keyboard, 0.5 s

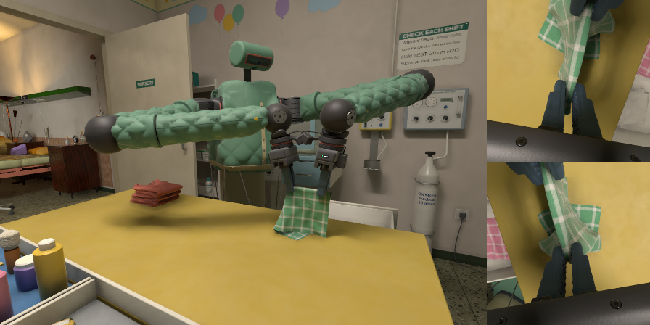R 137 192 712, 19 98 -10, -50 1 -86, 9. L 215 191 669, -14 99 8, 50 0 87, 10. Base. Camera 1143, 0 16 99, 100 2 0

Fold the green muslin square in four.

R> d28 r21 w9 x5 L> d28 r21 w8 x4
